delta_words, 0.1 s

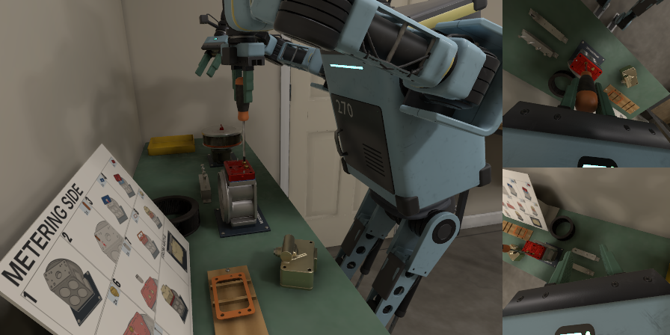R -148 62 1049, -47 77 -44, -69 0 72, 50. L -22 106 785, -1 100 1, 61 1 -80, 29. Base. Camera 1276, -1 35 94, 100 3 0

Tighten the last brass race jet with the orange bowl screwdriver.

R right 0 L left 1 down 2 near 1 cw 8 close 18 B500500500
